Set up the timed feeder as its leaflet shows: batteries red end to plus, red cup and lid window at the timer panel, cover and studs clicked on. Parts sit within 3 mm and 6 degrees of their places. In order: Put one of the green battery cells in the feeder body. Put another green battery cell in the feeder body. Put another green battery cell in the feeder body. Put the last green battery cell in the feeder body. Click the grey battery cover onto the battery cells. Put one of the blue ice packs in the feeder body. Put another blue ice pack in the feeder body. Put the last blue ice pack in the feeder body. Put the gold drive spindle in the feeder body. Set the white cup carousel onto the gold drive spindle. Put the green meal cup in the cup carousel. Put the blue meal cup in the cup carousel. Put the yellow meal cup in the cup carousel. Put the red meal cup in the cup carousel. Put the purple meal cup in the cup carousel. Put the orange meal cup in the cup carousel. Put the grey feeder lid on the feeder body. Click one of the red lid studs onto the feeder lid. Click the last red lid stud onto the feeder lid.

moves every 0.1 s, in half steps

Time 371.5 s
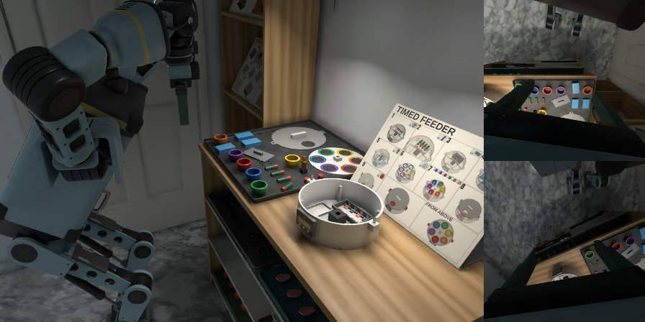C529 R463585458500600500482500598110e417547399 L454588540499600500482500598110e436562609

hold
R500496500 L500496500
R498488499e496488500 L498488499e517508496
R498478499e493474502 L498478499e525510491
R500468500e492464503 L500468500e523498490
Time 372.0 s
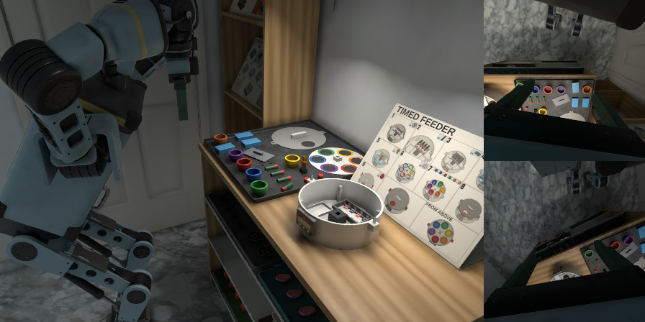C529 R463581458501600500482500598110e416545399 L454584540499600500482500598110e439563608

R500460500500500500500e492458503 L500458500e515486489
R497448501e491454505 L498450499501500498500e504470489
R498448499e491454507 L500448500e496460494
R500454500501500498500e491456505 L499454502e493458497
R500458500e495458502 L500458500e492458499
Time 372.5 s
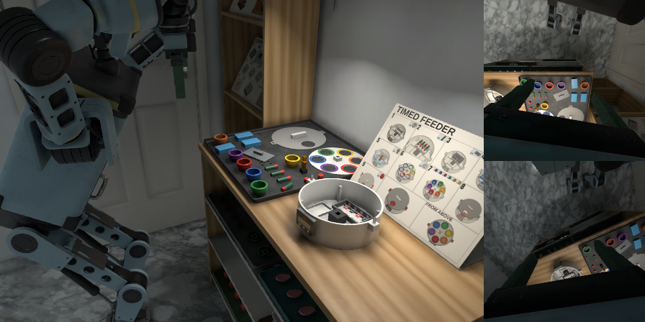C529 R462568458501600500482500598110e414533401 L454571540500600500482500598110e440554606

R500458500e495458502 L500460500e492458499
R500458500e494456504 L498458499e493458497
R500460500e494456504 L498460499e492458499
R498458499e494456504 L498458499e492458499
R498456499e494456504 L500456500e493458497
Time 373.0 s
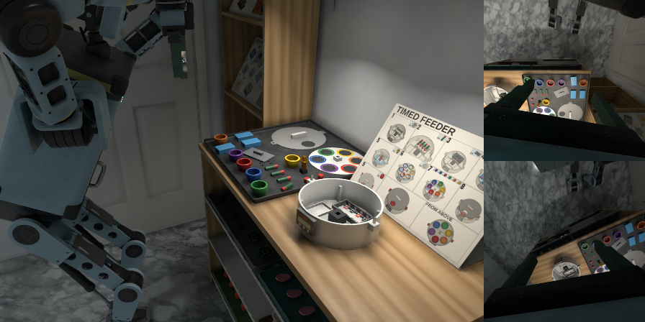C529 R462556457501600500482500598110e412521402 L453559540500600500482500598110e437543605

R500460500e494454504 L500458500e492458499
R500460500e492454503 L500458500501500498500e492458499
R498458499e492454503 L500458500e490458498
R498458499499500497500e492454503 L498458499e490458498
R500462500e490452503 L498462499e490460498
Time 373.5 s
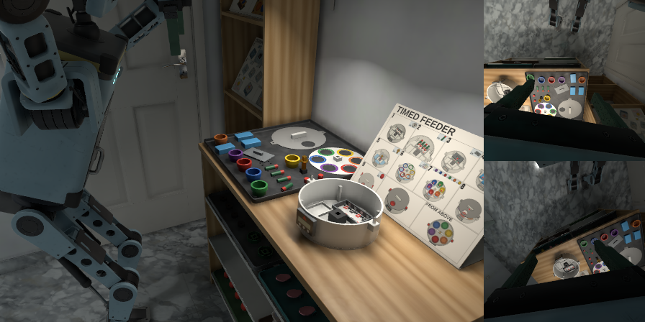C529 R462545457502600500482500598110e410508403 L453547539501600500482500598110e435531604

R499458502e492450503 L498458499e488458497
R499458502e491450505 L500458500e486458497
R500462500e491450505 L502462501e486460497
R503468499e493450506 L502468501e484464498
R504476500501500503500e493452506 L504476501499500502500e481466499
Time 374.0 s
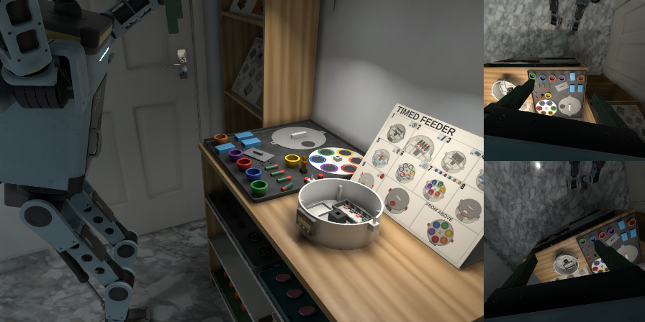C529 R462534457502600500482500598110e408494404 L453537539501600500483500598110e431520603

R506490500e500468506 L506490502e487480499
R508500501499500502500e507488505 L506500500499500502500e496496499
L506504500
R500498500500500500500 L502498501
hold
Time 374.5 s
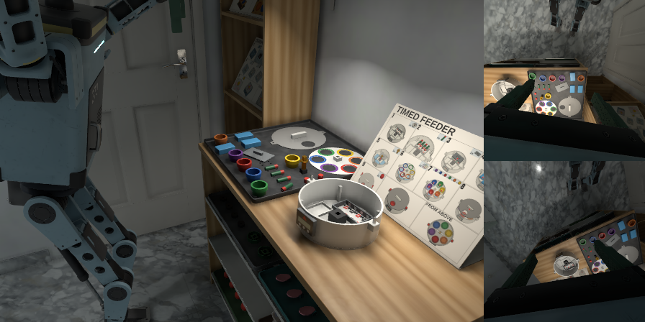C529 R463535458500600500482500598110e409490405 L455537540499600500482500598110e430518603

hold
R497506497500498500500 L496508500500500500500e495498507
R500516494500496500500e510516480 L497524503e493498512
R501518492500496500500e514522475 L494542504501498503500e487496521
R500520489500496500496e512522475 L491560505500498504500e481494527
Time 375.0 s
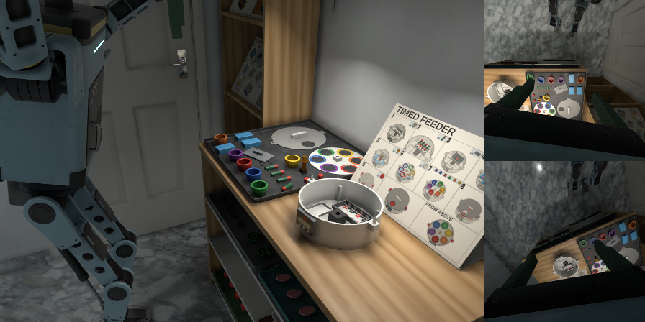C529 R463538456500600500479500598108e411493402 L454544540498600501482499598110e428518606

R497528486500492500500e514528469 L486580507500498504500e479496531
R496538483500490500500e517536464 L483598510500498504500e489514532
R499544480500490500500e513536467 L482606512502498507500e503536531
R501542481500490500495e505530470 L483604510502496507500e509546527
R499544480500490500500 L483602510500496506500e509548525
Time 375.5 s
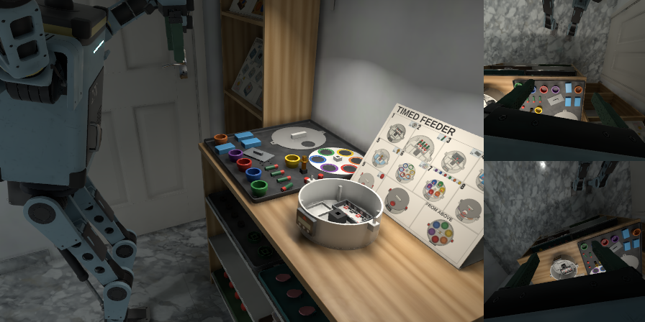C529 R463549452500600500470500596101e414501394 L449572543492600501479497598110e427524614

R497546480500490500500 L480602512500498506500e508550523
R497548480500490500500 L478606513502498507500e509552521
R497546480500490500496 L478602513502496507500e506548517
R498550478500490500500 L477606515502496507500e509554516
R500548478500488500497 L478604513502498505500e507554514
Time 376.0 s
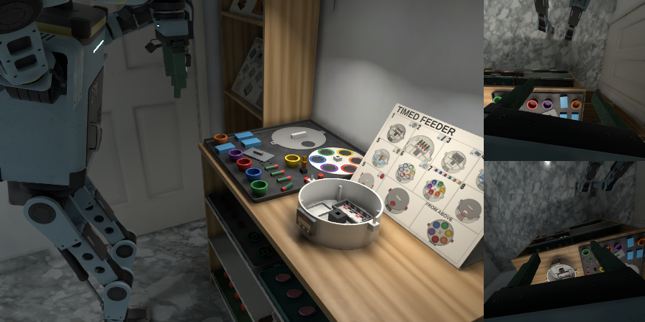C529 R462562446500600500461500592094e415510387 L443601547486599502477494597110e429538619

R497548480500488500500 L475604514502496507500e506556511
R497544480500490500500 L475598514502496507500e503552510
R497550480500490500500 L473604515502496507500e503558508
R500548478498490499495 L471604514502496505500e502558507
R500548478498490499500 L471600514502496507500e500558506
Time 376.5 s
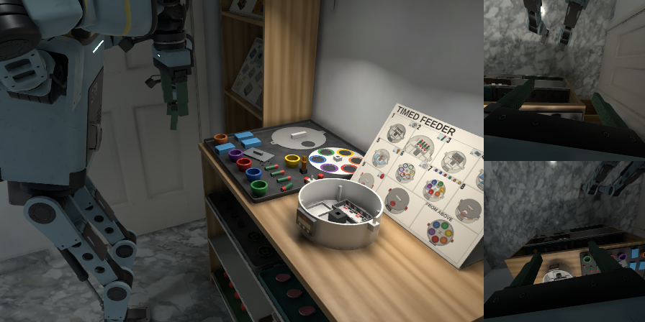C529 R462575441500600500452500588089e415519380 L435629551479598503473491596110e430553622

R497548480500488500500 L470600516502496507500e498558506
R497548480500488500500 L470602516502496507500e496558505
R498548478500490500496 L467600517502496507500
R498548478500490500500 L465600518502496507500
R498550478500490500497 L463600518502496507500
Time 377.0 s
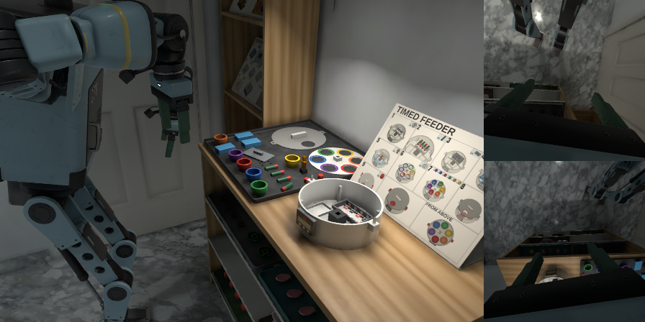C529 R461589435500600500443500582082e414530375 L426657555471596504471488595110e429570622

R499548480500490500500 L461598517502496507500
R497548480500490500500 L460598519503496508500
R497548480498488499500 L458598520503496508500e488554493
R498548478498488499496 L456594519502494507500
R498548478500490500500 L453594520502494507500
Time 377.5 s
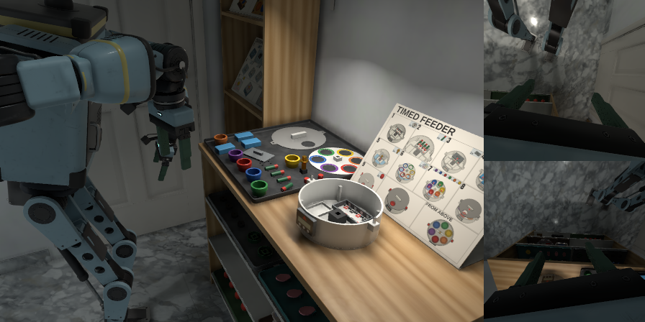C529 R461602430500600500434500575078e412541371 L414684561464593504467483593110e425587621

R497548480500490500497 L453594522503496508500
R497550480500490500500 L450594523503496508500
R497550480499490502500 L448590523503494508500
R497548480499490502500 L444588523503494508500
R497548480498488499496 L443586525503494508500e459560490
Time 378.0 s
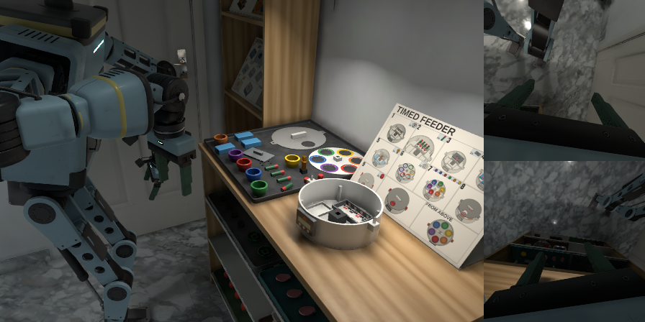C529 R461615424500600501427500568071e409554368 L400709567456590506465477591110e418603618

R498548478498488499500 L438586525503494510500e443566492
R495546479500490500500 L436584526503494510500e444562489
R497542481500492500500e481546499 L433580527503494508500
R498540482500492500496e485530500 L431578529505494509500
R500536485500492500500 L428574530505492510500
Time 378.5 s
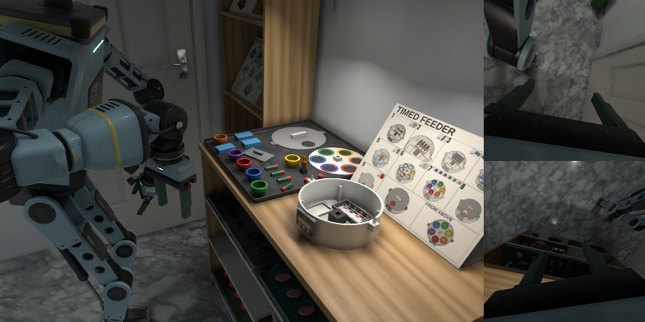C529 R460627419500600501421500561067e404568367 L382731574447585506462470588110e404618613

R497536486500492500500 L424572530505492510500
R497532486500492500500 L420568529505494509500
R498526488498494499500 L417564530505494509500
R499522491498496499500 L417558530505492510500
R499522491500496500497 L418552532505492510500
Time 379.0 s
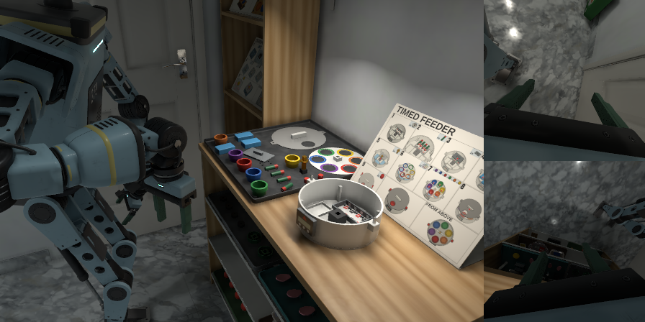C529 R460635416500600500418500557066e401573367 L359749582439579505459463583110e389631603

R499516491500496500497 L430540526503494508500
R500512494500496500500 L444530521502496505500
R501510496 L464518514503498503500
R501508498500498500500 L480510507
R499504497
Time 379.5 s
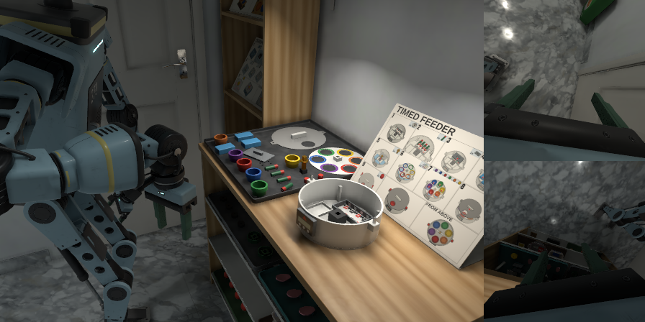C529 R460638415500600500416500554064e400574367 L348755587435576505458459581110e379637595

R498502499 L497502501
hold
hold
hold
B501499505
B502498513
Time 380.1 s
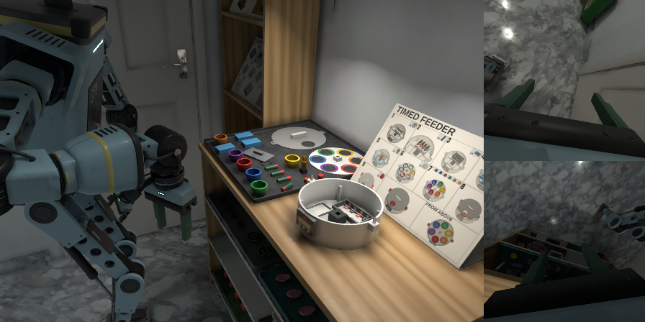C529 R460638415500600500416500554064e400575367 L348755586436576505458459581110e379637595

B503497523
B504496532
B505494541
B507493550
B508493556
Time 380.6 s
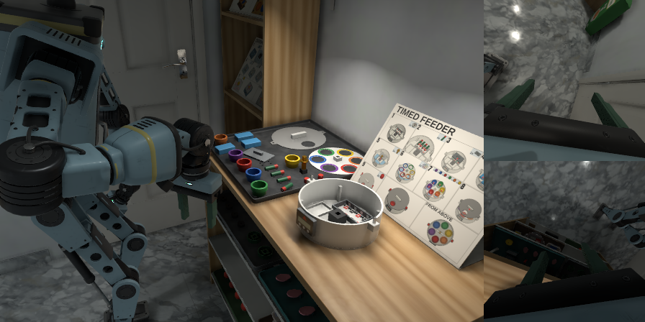C529 R475638426500600500409500542064e422575371 L340755581435576497448459575110e370637593

B509492563
B510491568
B510490574
B510490577
B511490579
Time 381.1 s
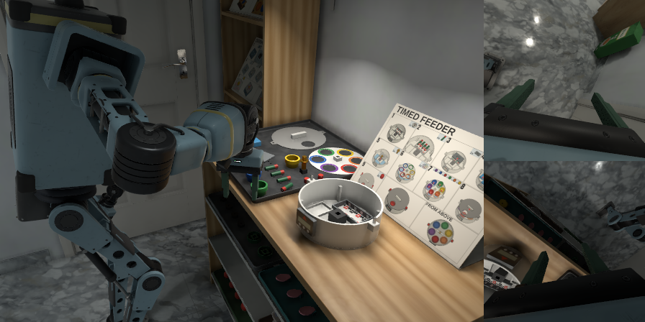C529 R499638453500600500401500517064e462575386 L329755568439576480430459558110e354637587

L500500500 B512489581
B512489580
B511490580
B511490577
B510490574
